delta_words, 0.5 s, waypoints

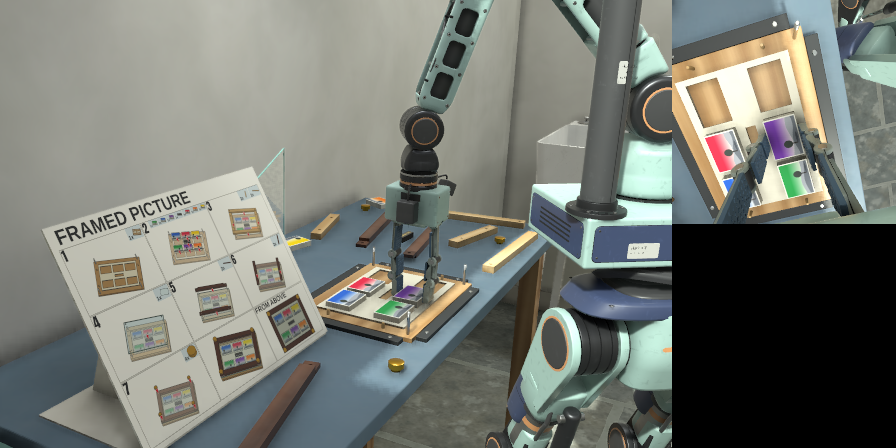R 145 479 1215, 0 100 0, 87 0 -50, 45. Base. Camera 516, 1 29 96, 100 -2 0

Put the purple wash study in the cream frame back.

R down 2 tipaway 0 open 10 B500500500
